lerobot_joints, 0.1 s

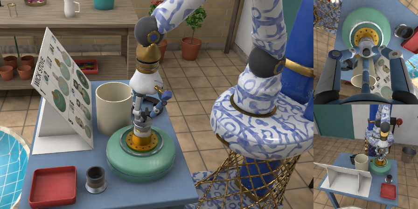R joints 3 18 -10 113 4 50 11, 459 -85 901, 0 0 -100, 89 -45 0, 35, tips 0 -24 147, 22 13 147, -23 13 146. Torso joints 464. Base. Camera 849 486 1424, -49 -65 -58, -83 56 7
{"j1.pos": 3.4, "j2.pos": 17.9, "j3.pos": -10.0, "j4.pos": 112.5, "j5.pos": 4.0, "j6.pos": 49.9, "j7.pos": 11.3, "grip.pos": 24, "thumb_x.pos": 0.0, "thumb_y.pos": -24.3, "thumb_z.pos": 146.7, "index_x.pos": 22.1, "index_y.pos": 12.8, "index_z.pos": 146.5, "middle_x.pos": -22.5, "middle_y.pos": 13.0, "middle_z.pos": 146.3, "t1.pos": 463.9, "forward.pos": 0.0, "left.pos": 0.0, "turn_left.pos": 0.0}

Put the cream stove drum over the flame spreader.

{"j1.pos": 4.5, "j2.pos": 16.2, "j3.pos": -10.6, "j4.pos": 110.4, "j5.pos": 3.7, "j6.pos": 53.8, "j7.pos": 10.0, "grip.pos": 47, "thumb_x.pos": 0.0, "thumb_y.pos": -42.4, "thumb_z.pos": 146.7, "index_x.pos": 38.7, "index_y.pos": 22.4, "index_z.pos": 146.5, "middle_x.pos": -39.2, "middle_y.pos": 22.6, "middle_z.pos": 146.3, "t1.pos": 463.9, "forward.pos": 0.1, "left.pos": 0.1, "turn_left.pos": 0.0}
